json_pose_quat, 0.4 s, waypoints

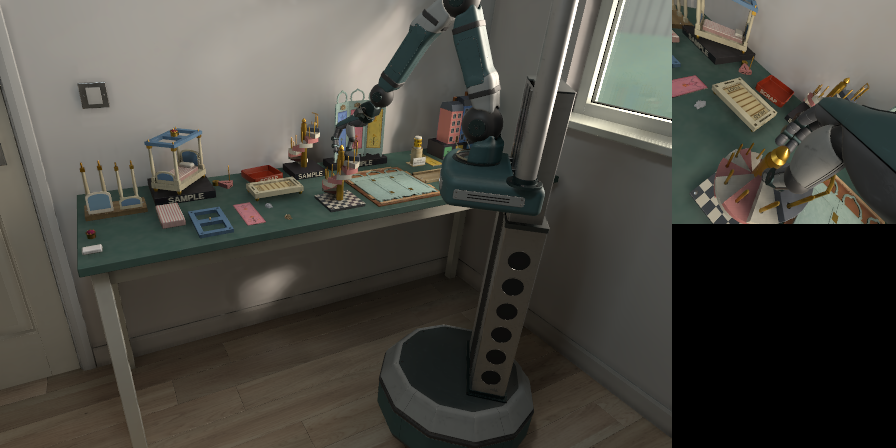R 501 -106 995, 12 18 -98, 84 -54 0, 33, tips 15 23 124, 21 71 125, 4 71 125. Base. Camera 138 1390 1479, 22 -87 -45, -97 -26 3
{"arm": {"position": [0.501, -0.106, 0.995], "rotation": [0.052, -0.873, -0.476, -0.096], "gripper": 0.033, "thumb": [0.015, 0.023, 0.124], "index": [0.021, 0.071, 0.125], "middle": [0.004, 0.071, 0.125]}, "base": [0.000, 0.000, 0.000]}

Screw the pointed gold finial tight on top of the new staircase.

{"arm": {"rotation": [-0.024, -0.767, -0.641, 0.023], "gripper": 0.034}}
